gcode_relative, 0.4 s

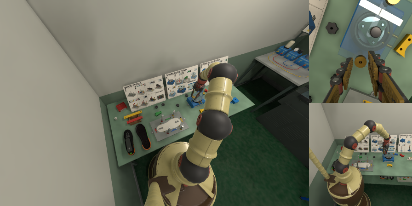R 619 -349 150, 0 -1 -100, -76 -65 1, 33. Base. Camera 50 174 1014, 54 -10 -84, -18 -98 0

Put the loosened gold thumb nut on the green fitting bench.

G91 G1 X-0.1 Y1.6 Z0.4 A0.2 B-0.7 C-49.5 S32.9
